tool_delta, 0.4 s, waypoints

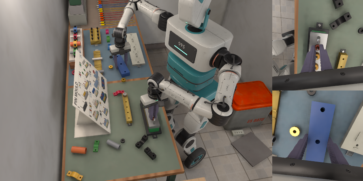R -102 1091 1266, 0 100 0, 94 0 35, 56. L 88 1014 772, 0 100 0, -91 0 -41, 13. Base. Camera 1110, 0 73 69, 100 0 0

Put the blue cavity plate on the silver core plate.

R480501447500500500490 L508516459500500500500 B500500500
